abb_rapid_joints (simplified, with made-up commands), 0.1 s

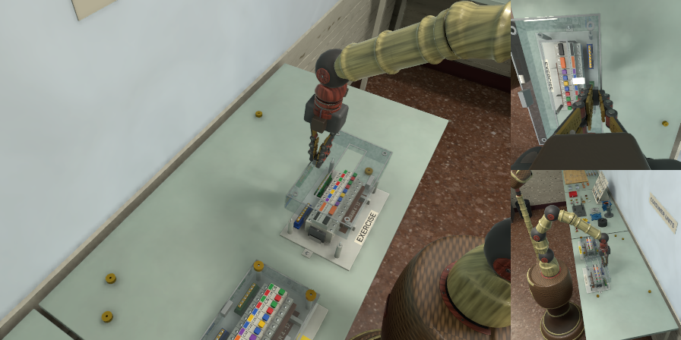R joints 25 -3 31 100 0 50 -103, 476 -208 182, 2 -2 -100, 98 -20 2, 11. Torso joints 246. Base. Camera 371 571 975, 23 -63 -74, -94 -34 0
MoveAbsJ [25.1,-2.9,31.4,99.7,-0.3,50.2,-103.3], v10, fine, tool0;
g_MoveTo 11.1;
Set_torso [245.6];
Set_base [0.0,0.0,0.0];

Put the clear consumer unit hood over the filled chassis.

MoveAbsJ [23.7,-1.8,33.0,100.6,-0.2,47.6,-102.1], v200, fine, tool0;
g_MoveTo 0.0;
